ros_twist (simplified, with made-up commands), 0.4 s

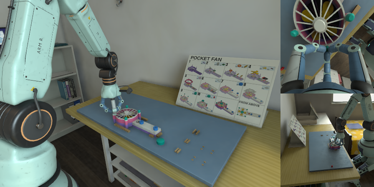R 323 100 64, 0 0 -100, -100 1 0, 8, tips 0 -12 132, 10 6 132, -10 5 132. Base. Camera -111 -498 441, 67 64 -37, 67 -74 -6

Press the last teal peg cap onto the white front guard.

twist: {linear: {x: 0.000, y: 0.000, z: 0.000}, angular: {x: 0.00, y: 0.00, z: 0.00}}
gripper: {position: 0.022}
thumb: {thumb_x: 0.000, thumb_y: -0.032, thumb_z: 0.009}
index: {index_x: 0.032, index_y: 0.020, index_z: 0.013}
middle: {middle_x: -0.033, middle_y: 0.018, middle_z: 0.013}
cmd_vel: {linear: {x: 0.000, y: 0.000}, angular: {z: 0.000}}
